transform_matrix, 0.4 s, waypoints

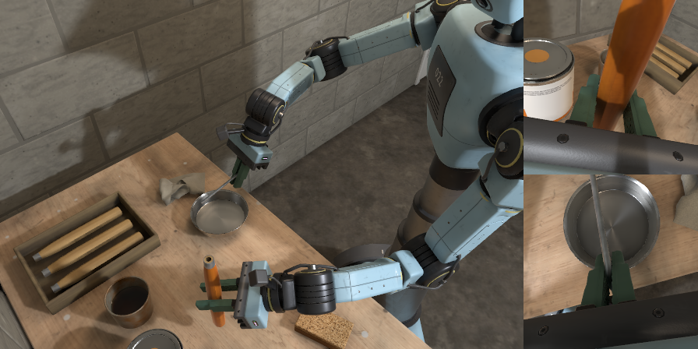R 527 28 120, 33 27 -91, 63 -77 0, 5. L 552 360 154, 96 -6 -28, -6 -100 -1, 26. Camera 423 739 873, 4 -70 -71, -100 -5 0
right matrix: 0.699 0.634 0.331 0.527 0.576 -0.773 0.266 0.028 0.425 0.005 -0.905 0.120; gripper: 0.005
left matrix: 0.283 -0.063 0.957 0.552 -0.028 -0.998 -0.057 0.360 0.959 -0.011 -0.284 0.154; gripper: 0.026

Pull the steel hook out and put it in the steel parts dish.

right matrix: 0.716 0.610 0.340 0.534 0.553 -0.792 0.258 0.030 0.427 0.004 -0.904 0.111; gripper: 0.000
left matrix: 0.281 -0.052 0.958 0.552 -0.009 -0.999 -0.051 0.362 0.960 0.006 -0.281 0.128; gripper: 0.000
